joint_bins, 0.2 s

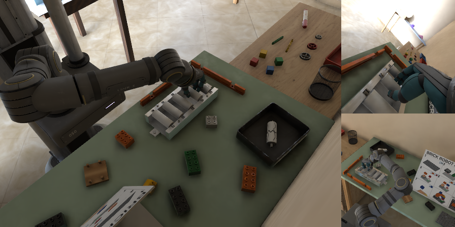R joints 33 66 89 102 -50 50 -28, 411 283 45, 0 0 -100, 1 100 0, 20, tips 14 21 104, 17 53 105, 4 54 105. Torso joints 423. Base. Camera 757 -143 658, -44 41 -80, 73 68 -5

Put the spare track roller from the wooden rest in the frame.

127 129 126 129 127 126 128 15 128 128 128 128 128 128 128 128 128 128 128 128 128
